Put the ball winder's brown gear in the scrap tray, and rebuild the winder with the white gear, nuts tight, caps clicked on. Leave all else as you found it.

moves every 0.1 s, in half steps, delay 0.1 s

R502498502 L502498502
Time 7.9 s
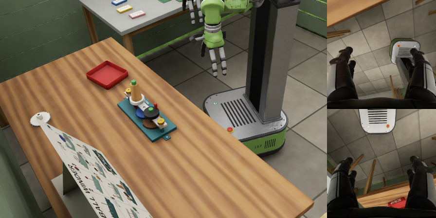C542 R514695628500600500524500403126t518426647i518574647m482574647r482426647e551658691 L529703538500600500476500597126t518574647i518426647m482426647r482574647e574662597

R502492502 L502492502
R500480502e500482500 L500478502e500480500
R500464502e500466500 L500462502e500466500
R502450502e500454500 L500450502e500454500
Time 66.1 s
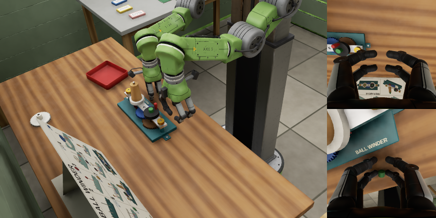C542 R468729528500600500475500597015t518485647i518516646m482516647r482484647e511666592 L492695458500600500558500419018t518517631i518483630m482483630r482517630e552656501

Rt500502499i500496499m500495498r500505498
Rt500504497i500493497m500490496r500510496
Ri500494497r500510496
Rt500503498
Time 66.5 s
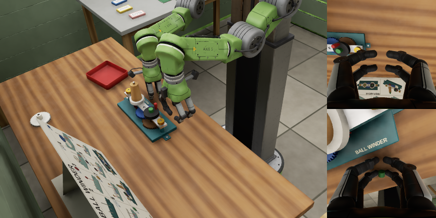C542 R468729528500600500475500597002t518490644i518508644m482515646r482485646e511666592 L492695458500600500558500419018t518517631i518483630m482483630r482517630e552656501

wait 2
R502498502
R502492502
R502482502
R500474502
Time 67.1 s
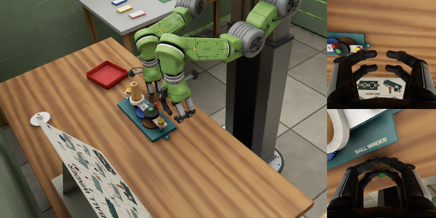C542 R468727528500600500475500597000t518491644i518507644m482515646r482485646e511666592 L492695458500600500558500419018t518517631i518483630m482483630r482517630e552656501

R500472500
R502482500
hold
R502500502
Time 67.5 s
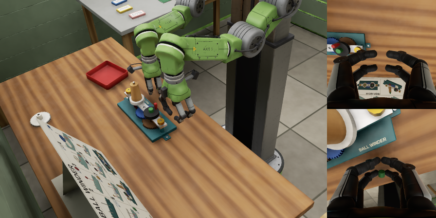C542 R468724528500600500475500597000t518491644i518507644m482515646r482485646e511665592 L492695458500600500558500419018t518517631i518483630m482483630r482517630e552656501

hold
R502500502500502502500
R504498504499502506500
R509498505497500512500
R511496505494500521500
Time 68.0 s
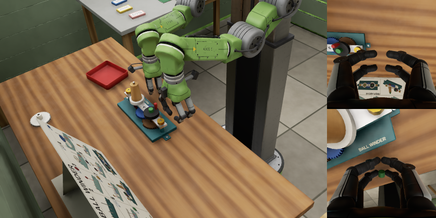C542 R469724529496600499476500597000t518491644i518507644m482515646r482485646e513665594 L492695458500600500558500419018t518517631i518483630m482483630r482517630e552656501

R508496503493500529500
R508494503492500535500
R508496503490500539500
R508496503490500539500
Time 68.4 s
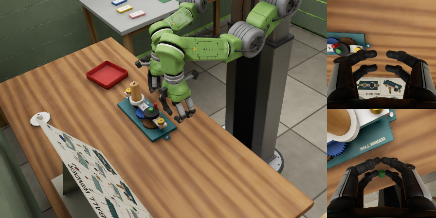C542 R470723529473596494476500597000t518491644i518507644m482515646r482485646e517666604 L492695458500600500558500419018t518517631i518483630m482483630r482517630e552656501

R508496503490500539500
R508496503490500537500
R509498505490500537500
R508498503490500537500
